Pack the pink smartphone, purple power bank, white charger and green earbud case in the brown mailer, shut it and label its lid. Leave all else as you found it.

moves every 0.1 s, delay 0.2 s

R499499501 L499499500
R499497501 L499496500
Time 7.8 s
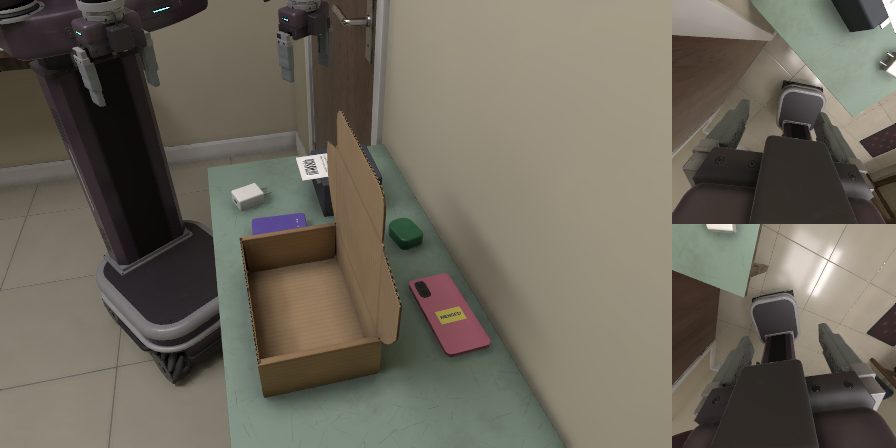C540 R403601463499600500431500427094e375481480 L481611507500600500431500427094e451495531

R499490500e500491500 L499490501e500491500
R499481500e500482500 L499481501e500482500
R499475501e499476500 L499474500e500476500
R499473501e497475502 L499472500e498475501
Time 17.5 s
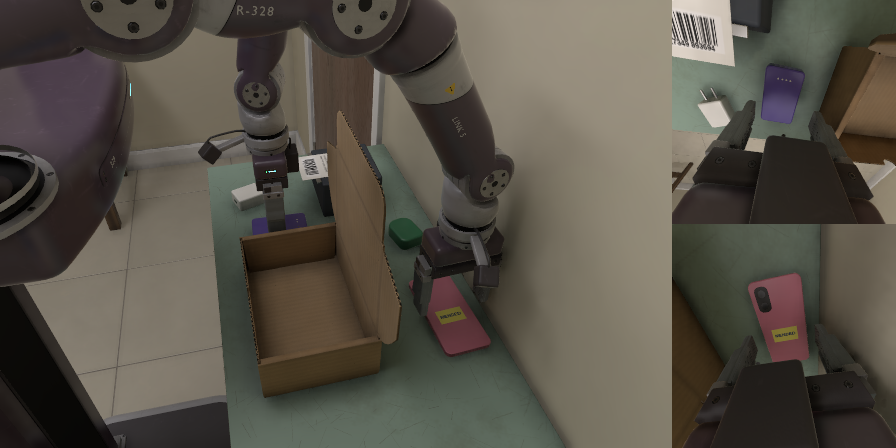C540 R536642376500600500596500527084e497529361 L469636422499600500520500402078e470509422

hold
L499498500
hold
hold
hold
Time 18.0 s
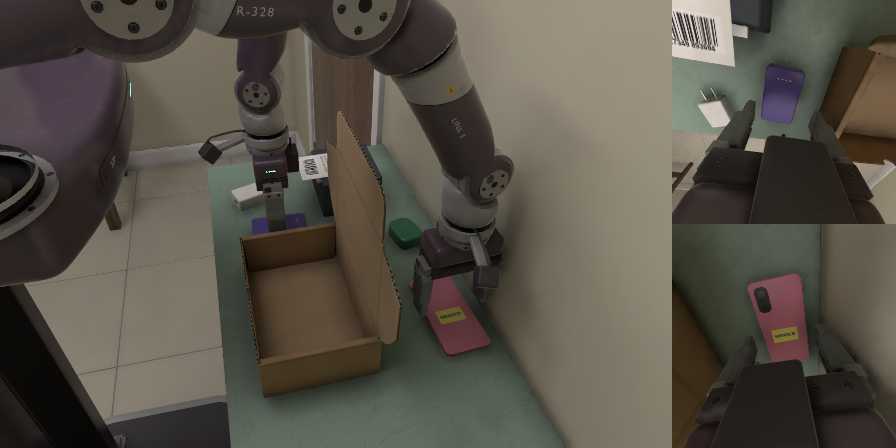C540 R536642377500600500596500527084e497529361 L469636422499600500520500402078e470509422

R499500500
R499502500
R499504500
R499505500499499500500
R498505499
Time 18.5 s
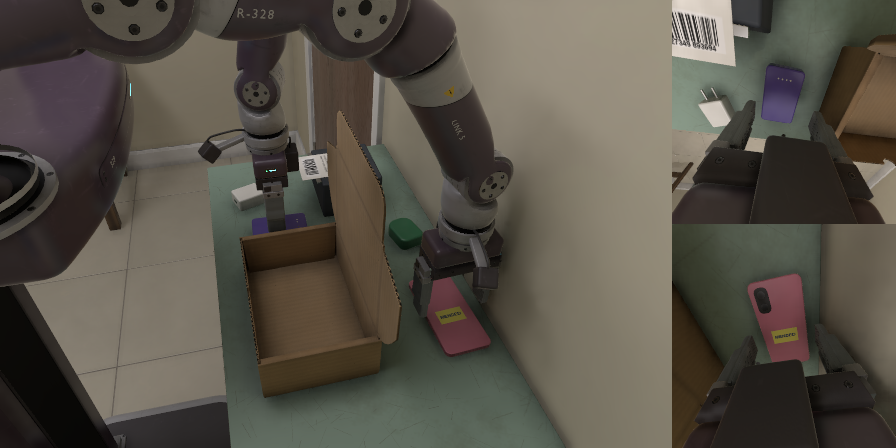C540 R536643377500600500596500527084e497530361 L469636422499600500520500402078e470509422

R499505499
R500504500
R499505500
R498505500
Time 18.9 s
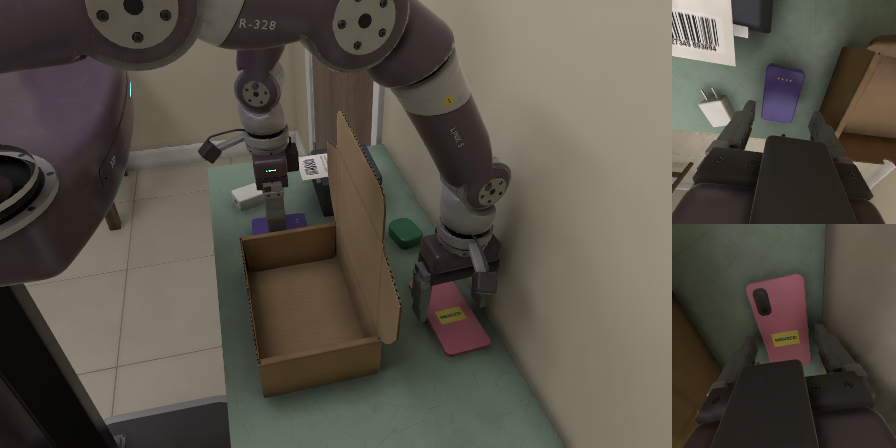C540 R536646376500600499596500528084e497532361 L469636422499600500520500402078e470509422

R499505500
R500504500
R499505500
R499505499
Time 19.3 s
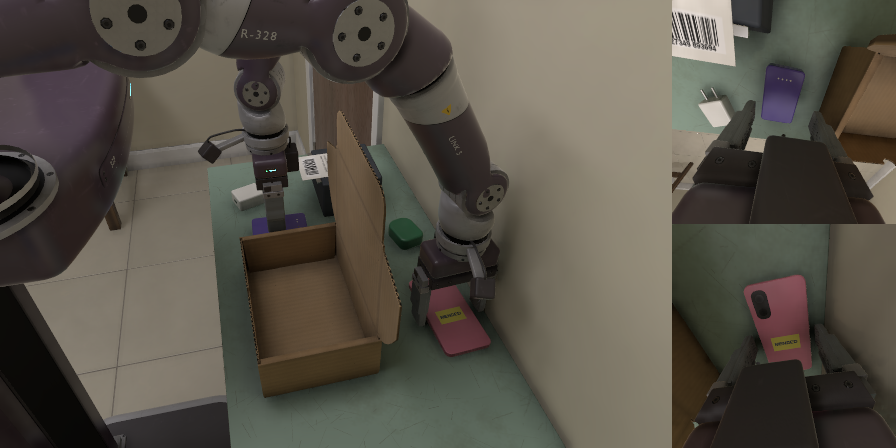C540 R536648377500600499596500528084e497535362 L469636422499600500520500402078e470509422

R499504500
R500503500
R499499500
hold
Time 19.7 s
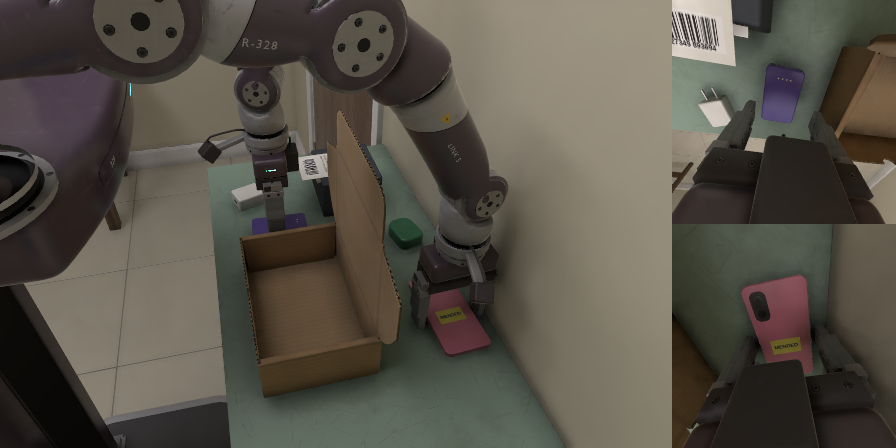C540 R536650377500600499596501528084e497537361 L469636422499600500520500402078e470509422

hold
hold
hold
hold
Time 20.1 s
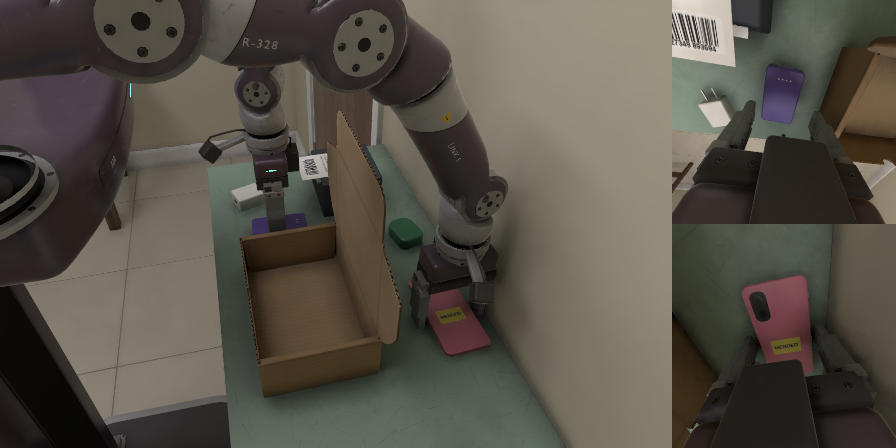C540 R536650377500600499596501528084e497537362 L469636422499600500520500402078e470509422

R500498500
R500498500500500500460
R500498500500500500460
R499498499500500500460
R499499499500500500490
R499499500500500500490
